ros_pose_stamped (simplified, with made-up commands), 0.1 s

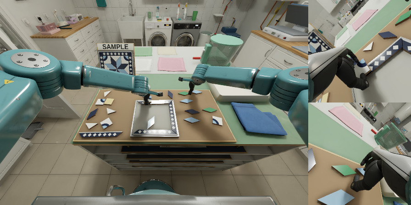R 658 -241 47, -1 0 -100, 93 -38 -1, 23, tips 16 20 106, 16 74 108, 6 44 74. L 575 40 51, 0 -2 -100, -100 -1 0, 27, tips 17 -18 107, 17 -76 108, 6 -44 63. Base. Head 0 49. Camera 147 0 510, 66 0 -75, 0 -100 0
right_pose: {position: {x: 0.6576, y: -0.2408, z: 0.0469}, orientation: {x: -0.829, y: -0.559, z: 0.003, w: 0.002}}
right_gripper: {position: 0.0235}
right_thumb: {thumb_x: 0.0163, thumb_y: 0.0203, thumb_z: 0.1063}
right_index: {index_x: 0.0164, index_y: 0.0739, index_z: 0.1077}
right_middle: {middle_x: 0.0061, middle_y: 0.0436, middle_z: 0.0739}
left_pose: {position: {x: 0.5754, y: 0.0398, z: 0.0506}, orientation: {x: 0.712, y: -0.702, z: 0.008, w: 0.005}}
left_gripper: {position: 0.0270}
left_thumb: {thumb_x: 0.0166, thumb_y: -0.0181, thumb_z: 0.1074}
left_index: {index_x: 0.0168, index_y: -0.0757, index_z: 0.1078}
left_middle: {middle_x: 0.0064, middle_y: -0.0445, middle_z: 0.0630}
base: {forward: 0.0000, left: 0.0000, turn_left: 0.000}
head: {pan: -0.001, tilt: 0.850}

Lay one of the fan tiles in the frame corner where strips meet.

right_pose: {position: {x: 0.6707, y: -0.2770, z: 0.0378}, orientation: {x: -0.846, y: -0.533, z: 0.002, w: -0.004}}
right_gripper: {position: 0.0236}
right_thumb: {thumb_x: 0.0165, thumb_y: 0.0203, thumb_z: 0.1070}
right_index: {index_x: 0.0163, index_y: 0.0739, index_z: 0.1077}
right_middle: {middle_x: 0.0061, middle_y: 0.0437, middle_z: 0.0737}
left_pose: {position: {x: 0.5543, y: -0.0131, z: 0.0496}, orientation: {x: 0.709, y: -0.705, z: 0.007, w: 0.004}}
left_gripper: {position: 0.0118}
left_thumb: {thumb_x: 0.0174, thumb_y: -0.0296, thumb_z: 0.1039}
left_index: {index_x: 0.0184, index_y: -0.0636, index_z: 0.1037}
left_middle: {middle_x: 0.0064, middle_y: -0.0445, middle_z: 0.0628}
head: {pan: -0.004, tilt: 0.850}
